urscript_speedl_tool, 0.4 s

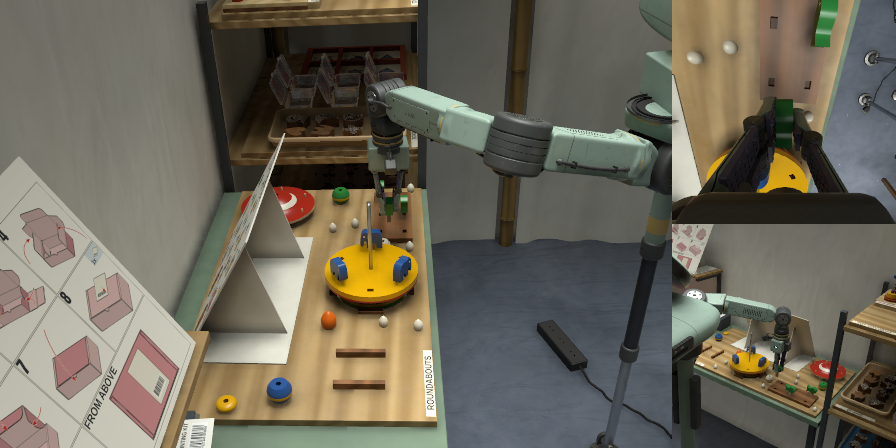R 70 802 1374, 0 100 0, 100 0 1, 15. Base. Camera 916, -3 53 85, 100 6 0

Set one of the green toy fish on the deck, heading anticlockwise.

speedl(in_tool([-0.192, 0.077, -0.048, -0.01, 0.00, -0.65]), a=5)
rq_move(238)
set_base([0.000, 0.000, 0.000])
